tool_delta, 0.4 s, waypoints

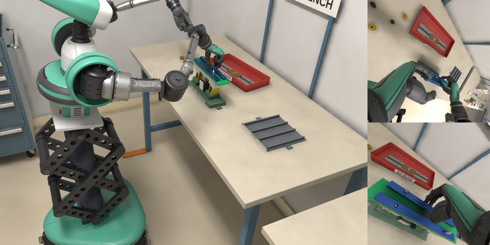R 160 739 1499, 0 100 1, 92 0 40, 13, tips 14 32 124, 24 60 125, 6 60 125, -10 43 56, -22 42 51. L 56 613 1685, 38 16 -91, -36 -88 -31, 35, tips 15 -22 124, 23 -72 125, 7 -72 125, -10 -41 66, -21 -39 59. Base. Camera 1750, 1 58 81, 100 -2 0

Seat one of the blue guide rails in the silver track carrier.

R500500500500500500487t502520493i499490497m500490496r500499500l501500500 L500499500500500500501t500500500i500500500m500500500r500500500l500500500 B500500500
